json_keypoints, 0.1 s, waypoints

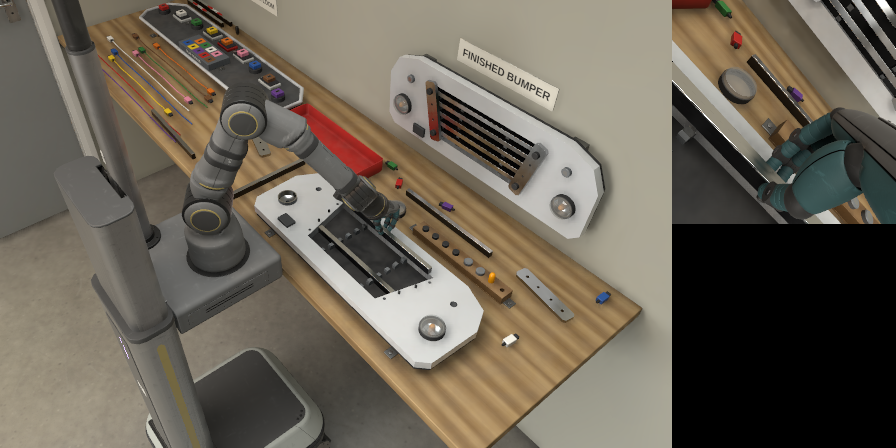R 429 -181 89, 0 0 -100, 100 5 0, 7, tips 13 27 104, 20 47 105, 6 46 105. Base. Camera -327 -948 1162, 44 56 -70, 78 -62 0
{"arm": {"points": [429.3, -181.1, 208.8, 415.4, -181.7, 88.9, 442.7, -180.4, 88.8], "thumb": [13.1, 26.8, 104.3], "index": [19.8, 47.1, 105.0], "middle": [6.2, 46.4, 105.1]}, "base": [0.0, 0.0, 0.000]}

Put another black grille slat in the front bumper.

{"arm": {"points": [429.3, -179.9, 205.6, 419.0, -180.4, 85.6, 439.0, -179.5, 85.6], "thumb": [13.7, 39.9, 100.2], "index": [19.0, 41.7, 103.1], "middle": [4.9, 40.4, 102.3]}, "base": [0.3, -0.6, 0.000]}
